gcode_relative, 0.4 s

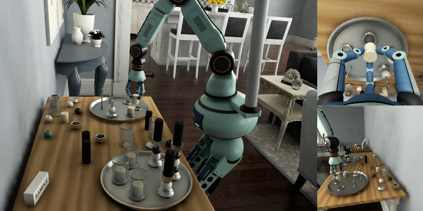R 360 -183 89, 0 1 -100, 44 90 1, 30, tips 0 -23 146, 20 12 146, -21 11 146. Base. Camera 602 1236 650, -24 -89 -39, -97 22 9

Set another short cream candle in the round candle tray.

G91 G1 X-0.3 Y-1.0 Z-7.1 A0.0 B0.0 C0.0 S16.0
